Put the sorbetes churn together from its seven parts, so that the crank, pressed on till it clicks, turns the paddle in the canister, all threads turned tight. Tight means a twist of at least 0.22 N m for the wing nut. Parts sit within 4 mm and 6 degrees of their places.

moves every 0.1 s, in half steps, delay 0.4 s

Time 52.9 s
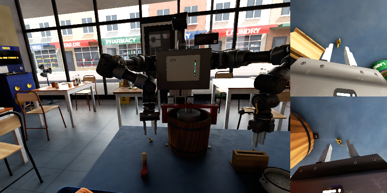C515 R497608438500598478400500500046e446509440 L623608401500600500593500538036e671506419

R499512503500500500460 L501512502
R500500500500500500467
hold
R500498500
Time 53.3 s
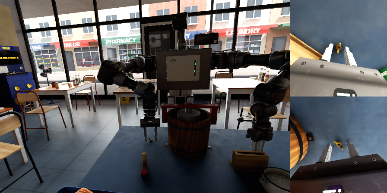C515 R497618438500598479400500500034e446517440 L623619401500600501593499538025e669513418

R500496500 L500496500
R500486500 L500474500
R500472500 L500446500
R501458502 L497410499e513434509
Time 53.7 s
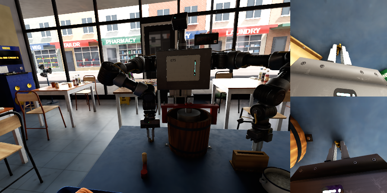C515 R497618438500598479400500500014e446517440 L623619401500600500593500537014e669513418

R501446502 L496382500
R500420500 L488366497500502500500
R498396501e500396509 L475364494
R500376500e502376519 L455370489502504499500
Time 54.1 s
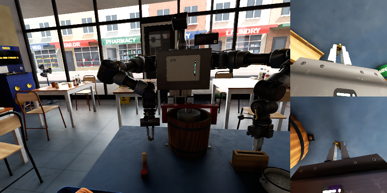C515 R497613438500598479400500500014e446513440 L623609401500600500593500538014e671506419

R500374500500500500500e498374532 L434384488502504499500
R500380500e493382541 L417402489502504499500e428424488
R497390499e498378552 L410418497500504500500e418420491
R498390501e519348571 L403428511500504500500e415428495
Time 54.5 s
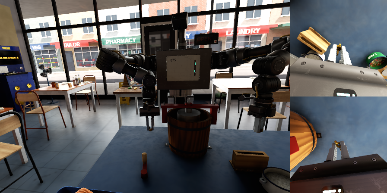C515 R497590438500598478400500500014e446494442 L616579400500600500593500536014e670489421

R500380500e517348590 L398432527500504500500e414440497
R503374501e501380598 L397436550e420450499
R501374502e485414598 L403438570500504500500e427452506
R510384493 L416446574e438456510
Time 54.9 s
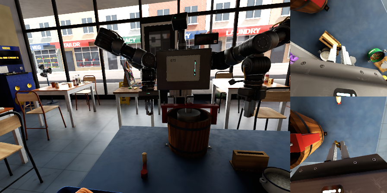C515 R497570438500598478400500500014e447467452 L600564399501600500594499534014e654474419

R530402483500498500500 L437458568500504500500
R556448473501494502500 L465474548
R581510461501494502500 L488490521
R584552457500494500500
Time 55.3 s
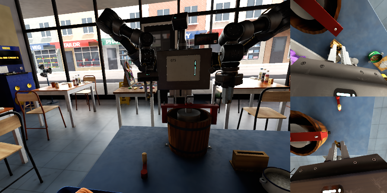C515 R498543437501598478400501500014e447447471 L579551413501600500595499531014e639464420

R567556463e566526430
R541536478499496498500e543518459
R515516495e520508481
hold
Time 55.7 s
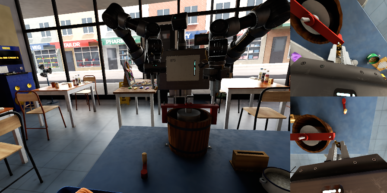C515 R513545430500598479400499496014e459445464 L576549418501600500595499530014e635461421

hold
hold
R501502497
hold
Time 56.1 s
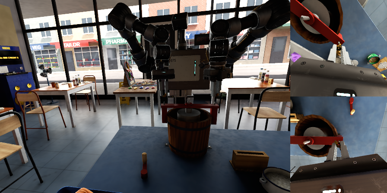C515 R516548429501598478400500495014e465447459 L576548418501600500595499530014e635461421

hold
L501500502
hold
hold
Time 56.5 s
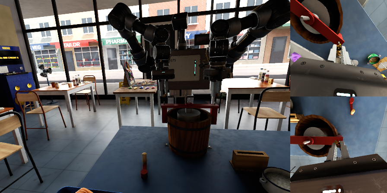C515 R516548428501598478400500495014e465447458 L576549418501600500595499530014e635461421

hold
R501514502 L500514500
R501528502 L499528503
R501534502 L500534500501500502500
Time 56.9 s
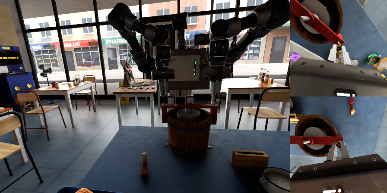C515 R516548428501598478400500495014e465447458 L576549418501600500595499530014e635461421

R502530499497500499500 L499528498
R502522499 L500522500
R501516502 L499516503
R499514503 L499514503
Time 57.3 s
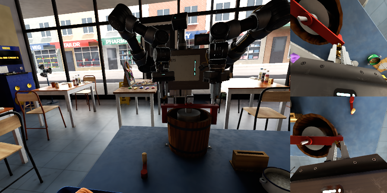C515 R516552429501598478400500495014e466450455 L576553418500600500595500530014e635464419

R499516503502500499514 L500516500
R501516502 L500512500
hold
hold
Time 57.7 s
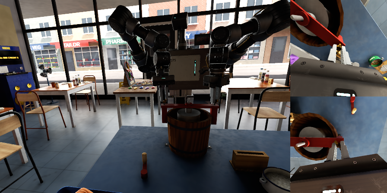C515 R516556428501597476400500495014e466452453 L576557418500600500595500530014e634467418

R500500500503500501500
R500502500512500501500
R500502500523500502500
R500502500532500502500
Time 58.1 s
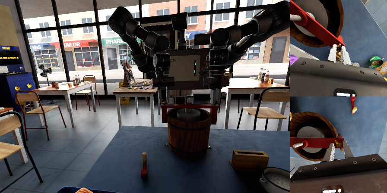C515 R517558429502597478400501495028e466453452 L576558418500600500595500530014e634467417

R498502501532500502500e505510491
R498502501521500501500
R500498500
hold
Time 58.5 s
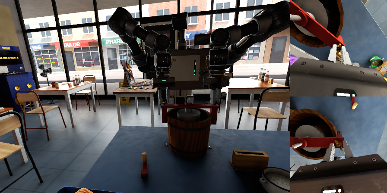C515 R517558429500600494400500495028e466455451 L576558418500600500595500530014e634467417

R500500500500500500472
hold
hold
hold
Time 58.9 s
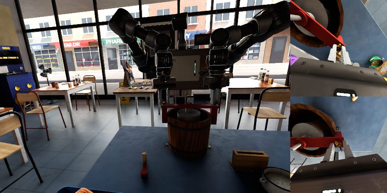C515 R516558429500600500400500495028e467456450 L576558418500600500595500530014e634467418

R502500499499508498500 L498504501500508500500
R502500499499546498500 L498504501500546500500e495494503
R502500499500588500500 L498504501500588500500
R502500499500612500500e496506495 L498504501500614500500
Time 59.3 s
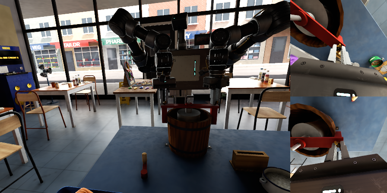C515 R516558429500600500400500495014e467456450 L576558418500600500595500530014e634467417

R500500500500616500500 L498504501500618500500
R500500500500618500500 L498504501500620500500
R500500500500612500530e496506497 L501504502500614500529e497494504
R500500500500574500500 L501504502500574500500
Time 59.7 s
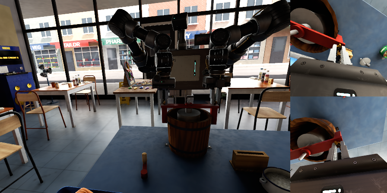C515 R516558429500600500415500552014e466457449 L576558418500600500596500471014e634466418

L501504502500532500500
hold
hold
hold
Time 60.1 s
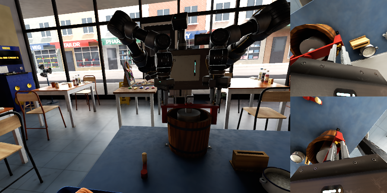C515 R517558429500600500462500593022e465458449 L576558418500600500561500421023e633465419

hold
hold
R504488489 L506488490
R511478481 L514478484
R528482489500494500500 L530480494500494500500
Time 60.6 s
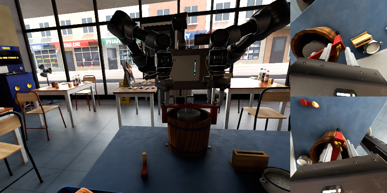C515 R516558429500600500462500593044e465458449 L576558418500600500560500420043e633465419

R543494501500488500500 L543492510500490500500
R545500492500482500500 L545500501500488500500
R532500474500482500500 L534502479500488500500
R505500460500482500500 L513502463502486499500
R482500458500482500500 L492502455502486499500
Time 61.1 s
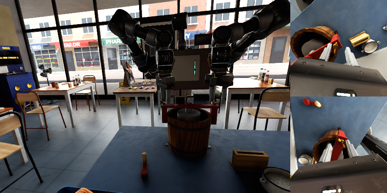C515 R520555427500600500460500592044e469457448 L580555417500600500562500421043e639463420

R462502467500482500500 L469502459500486500500
R454502482500484500500e472496511 L456500473497486499500
R456502506497484499500e468490518 L453500499497486499500
R467500529498482501500 L462500523500488500500
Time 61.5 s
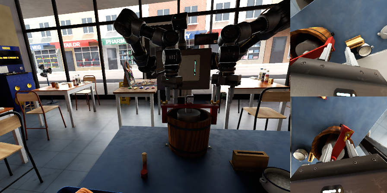C515 R524555422500600501448500586044e473458446 L585555413500600501568501427044e642465420

R491500546500482500500 L485500543500488500500e488492503
R516500552500482500500 L507498550500488500500e508490507
R536500547500482500500 L528498549500486500500e529492510
R548498535501482502500 L543500539501486502500e542498509
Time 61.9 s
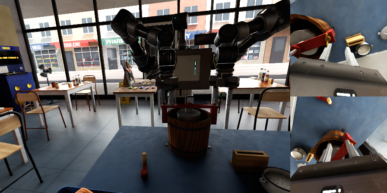C515 R516556420500600500437501578044e467456449 L577556410501600500576500435043e635465419

R551498509501482502500 L550500516501486502500
R545498483500484500500 L546500489500488500500
R522502463502484499500 L525502465502488499500
R498502454501482497500 L501502453502488499500
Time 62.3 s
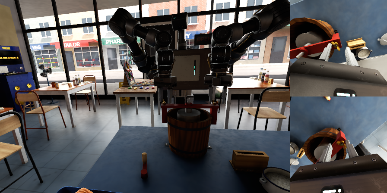C515 R521556429500600500428500570044e470455449 L581556419500600500581500442044e639464420

R475502457500482500500 L479502452500486500500
R462500467500482500500 L466500463499486498500
R457500490500482500500 L458500487499486498500
R460502517499482498500 L457500512499488498500
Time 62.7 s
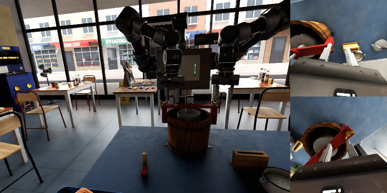C515 R527555425500600500421500562044e475456447 L587556415500600501586501448044e644465420

R475500541498482501500 L473500535498488501500
R495500554498484501500e493484517 L491498551498488501500
R518500556500482500500 L514500556498486501500
R534498548500482500500 L531500550501486502500
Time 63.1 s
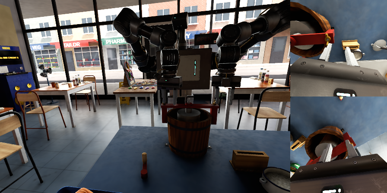C515 R519556421501600501413500550043e470456448 L580556411501600501591500458043e637466419

R545498525501482502500 L543500528501486502500e541494511
R547500500500484500500 L545500501502488499500
R533502473502484499500 L533500473502488499500
R515500457502484499500 L517500456502488499500
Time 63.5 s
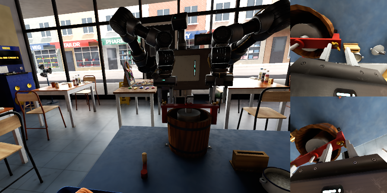C515 R520556430501600500408501540044e470453450 L579556419501600499594499465043e639465419

R493500450500482500500 L495502449500486500500
R477502458499482498500 L478502455499486498500
R462502476500482500500 L463502474499486498500
R456502501500484500500 L456500501500488500500
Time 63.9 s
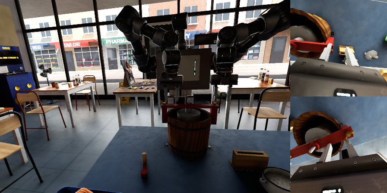C515 R527556428500600500404500528044e477454448 L587556417500600500597500475044e645466421

R465500528498482501500e471486518 L465498528498488501500
R477498549498482501500e476484520 L479498548498486501500
R495498558500482500500e493484517 L498498556500486500500
R513500558502482499500 L514500556500488500500
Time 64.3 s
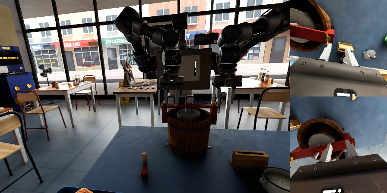C515 R522556422500600501401500515043e473455448 L581556412501600501599500484043e639467419

R531500541501482502500 L534500537500488500500
R544500517501484502500 L545500514501488502500
R542500486500484500500 L540500483503486501500
R532500465500482500500 L530502461502486499500
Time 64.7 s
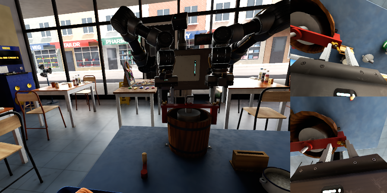C515 R519556431501600500400501504044e470452452 L579556420501600500600499492043e638466419

R513500454500482500500 L509502451499486498500e504502500
R492500453499482498500 L492500451499488498500
R473502467499482498500 L470500466500488500500
R460502486500482500500 L457500490500488500500
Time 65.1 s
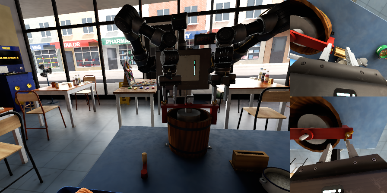C515 R526556433500600500400500492044e477452450 L586556421500600500600500501044e645467420

R460500515500484500500 L460500519498486501500
R465502533500484500500 L469502537498488501500
R467512529e477496511 L473512531500492500500
R470520512 L472520516
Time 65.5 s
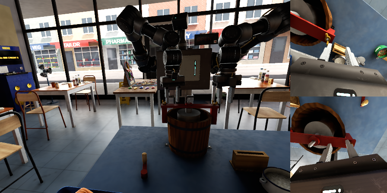C515 R525556425500600500402500480043e475454449 L584556413500600501600500510043e641467419

R481516502 L481516502
hold
hold
hold
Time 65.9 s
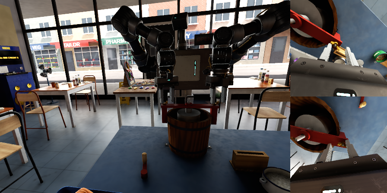C515 R517558429500600500404500471044e469453451 L577558418501600500599499517043e635468417

hold
hold
R499500498
R499500498
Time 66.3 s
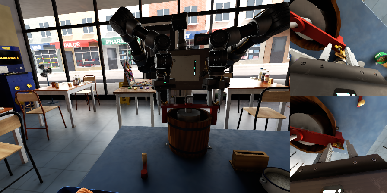C515 R516559429500600500404500471044e469454451 L576559418500600500599499517043e634469417

L500500500
hold
hold
R498500501500498500460 L500500500500500500460
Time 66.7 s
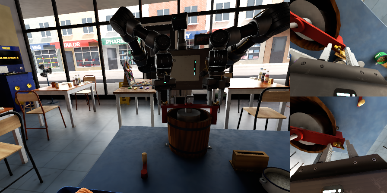C515 R516559429500600500404500471044e469454451 L576559418500600500599499517043e634469417

R500500500500498500460 L500500500500500500460
R500500500500500500460 L500500500500500500460
L501500502500500500466
R500500500500500500471
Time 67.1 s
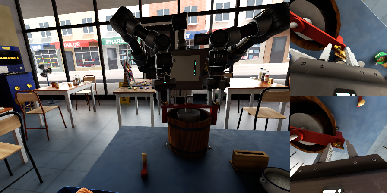C515 R516559429500600500404500471044e469454451 L576559418500600500599500517041e634469417

hold
hold
hold
R500500500500518500500 L498500501500518500500
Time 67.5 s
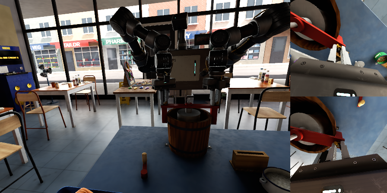C515 R516559429500600500404500471014e469454451 L576559418500600500599500517014e634469417

R500500500500550500500 L498500501500550500500
R500500500500574500500 L498500501500574500500e500490504
R500500500500584500500 L498500501500584500500
R500500500500586500500e499502498 L498500501500586500500
R500500500500586500500 L500500500500586500500
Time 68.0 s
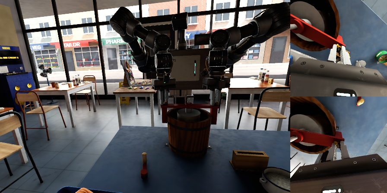C515 R516559429500600500401500485014e468455450 L576559418500600500600500503014e634469417

R500500500500568500500 L500500500500568500500
R498500501500538500500 L500500500500538500500
hold
L500500500500506500500
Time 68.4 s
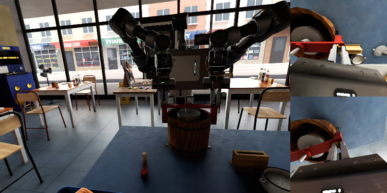C515 R516559429500600500412500547014e467455450 L576559418500600500582500442014e633467417

hold
hold
R498500501501504502530 L500500500500504500530
hold
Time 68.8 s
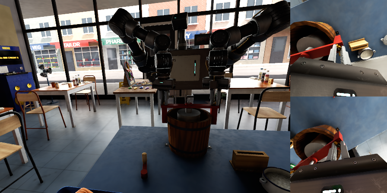C515 R516559429501600500416500555014e467456450 L576559418500600500576500435014e633467418

hold
hold
hold
hold
hold
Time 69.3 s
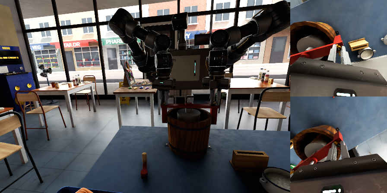C515 R516559429500600500417500555014e467456450 L576559418500600500576500435037e633467417

hold
R503494501 L500494500
R501472502 L500474500
R498450496499502498500 L503446501
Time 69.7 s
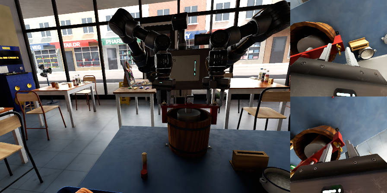C515 R516559429500600500417500556044e467456450 L576559418500600500575500434044e633467417

R486442476499514498500 L515416499e527446538
R474454450500528500506 L535400494e546438549
R462502425500538500500 L568410485e572444556
R457552412501542502500 L600436476e590456561
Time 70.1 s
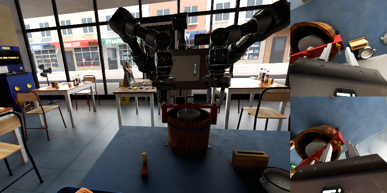C515 R516554428500600500418500557044e466453452 L576554418500600500575500434044e635464419

R455586408501544502500 L618460472e600476558
R455594408498546501500 L620470473e592484557
R456594415498546501500e490596447 L601480480e569486551
R454594415498546501500e493602450 L574484487e547490537
